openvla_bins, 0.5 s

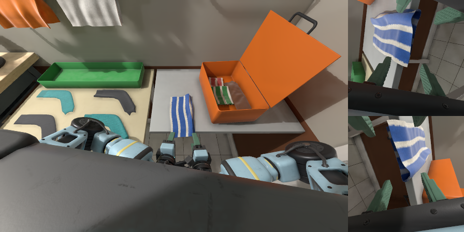R 92 115 537, -6 -58 81, -1 -81 -59, 59. L -6 113 531, 16 -40 90, 2 92 40, 58. Base. Head 9 57. Camera 1300, 0 -54 -84

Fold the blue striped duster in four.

129 116 136 135 128 128 137 129 122 144 131 128 128 142 128 128 128 128 128
